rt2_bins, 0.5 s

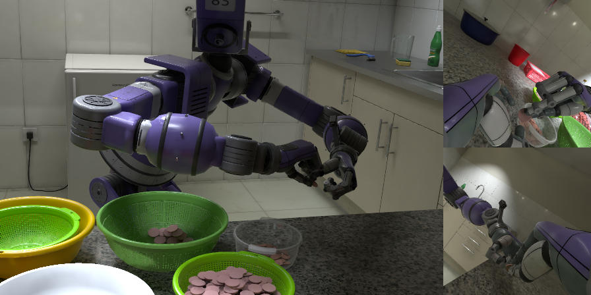R 495 -207 140, 31 56 -77, 37 67 64, 0, tips 15 38 125, 17 51 125, 6 44 64, -10 42 58. L 503 -195 117, -45 -82 -34, -88 48 0, 24, tips 16 -19 107, 17 -74 108, 6 -43 72, -10 -41 64. Camera 880 -1285 546, -47 83 -29, 86 51 5

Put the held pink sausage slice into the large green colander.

0 82 62 139 111 142 91 255 128 128 128 128 128 128 128 128 128 128 128 128 132 158 139 128 128 128 183 128 128 128 128 128 128 128 128 129 128 128 129
